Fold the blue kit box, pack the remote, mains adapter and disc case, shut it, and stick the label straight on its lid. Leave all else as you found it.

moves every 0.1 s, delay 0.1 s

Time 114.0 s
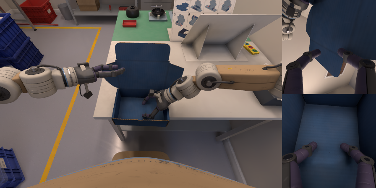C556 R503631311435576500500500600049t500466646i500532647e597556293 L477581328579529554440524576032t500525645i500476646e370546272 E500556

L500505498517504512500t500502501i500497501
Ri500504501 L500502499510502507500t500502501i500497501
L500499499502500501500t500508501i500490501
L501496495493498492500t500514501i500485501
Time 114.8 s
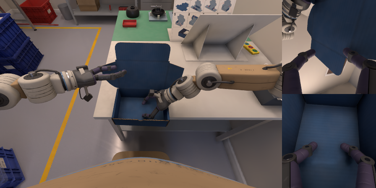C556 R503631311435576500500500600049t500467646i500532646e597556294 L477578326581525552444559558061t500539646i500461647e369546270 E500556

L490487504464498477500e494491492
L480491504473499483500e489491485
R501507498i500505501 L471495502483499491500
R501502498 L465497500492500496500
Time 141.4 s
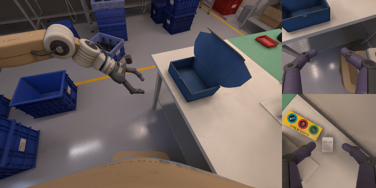C556 R695610204533592477444500417056t500464646i500536646e631515198 L499600324574567500500500400049t500533646i500467647e399544296 E500556

hold
R498511499500499499500t500501500i500499500
R497524500t500505499i500493499
R497531501t500501500i500499500
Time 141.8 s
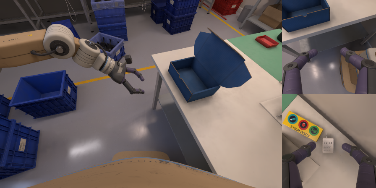C556 R695613203534591477445500417055t500464646i500536646e632518199 L499600324574567500500500400049t500533646i500467647e399544296 E500556

R497530501500499500500t500505499i500492499
R498527500t500498501i500502501
R498523499t500505501i500495501
R499516499t500511501i500489501
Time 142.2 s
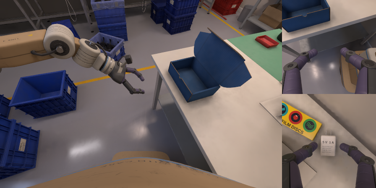C556 R694626204534591477445500416048t500467646i500531646e635524202 L499600324574567500500500400049t500533646i500467647e399544296 E500556

R499509500t500512500e502510501
R499503499t500503499i500495499e500505499
R499500499t500506498i500490497
Rt500511496i500483494
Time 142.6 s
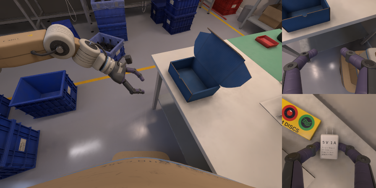C556 R694630204535591478445500416035t500474646i500525647e635527202 L499600324574567500500500400049t500533646i500467647e399544296 E500556

Rt500514495i500481493
Rt500514495i500480493
R499498499t500514496
R499494499t500513496
R499487499
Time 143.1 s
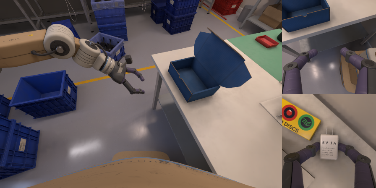C556 R694630204534591478445500416033t500475646i500524646e635526202 L499600324574567500500500400049t500533646i500467647e399544296 E500556

R499476499
R498465499
R499455498
R499453499
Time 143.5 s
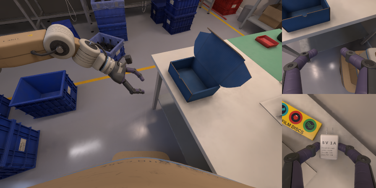C556 R694619204535591478445500416033t500475646i500524646e632518199 L499600324574567500500500400049t500533646i500467647e399544296 E500556

R499468499e493486495
R499487499
hold
hold
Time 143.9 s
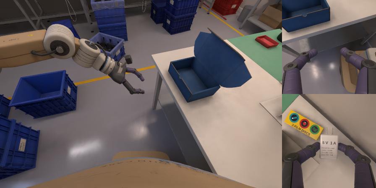C556 R694609204535591478445500416032t500475646i500524646e630515197 L499600324574567500500500400049t500533646i500467647e399544296 E500556

R485507517508504504500
R470515534515507508500
R463517542517508509500
R461515542517508510500
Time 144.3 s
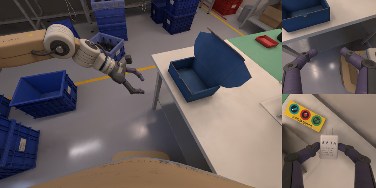C556 R687613213527596488440507420032t500475646i500524646e630517195 L499600324574567500500500400049t500533646i500467647e399544296 E500556

R459511542517508511500
R459508542516507511500e498514490
R457504542515507512500e498515490
R456501541514506513500
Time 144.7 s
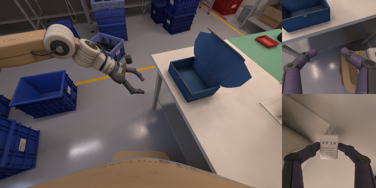C556 R670618232512599508430514430032t500475646i500524646e629522191 L499600324574567500500500400049t500533646i500467647e399544296 E500556

R456498539514505513500
R456496539513505514500
R455493537512504514500
R454490536511502514500
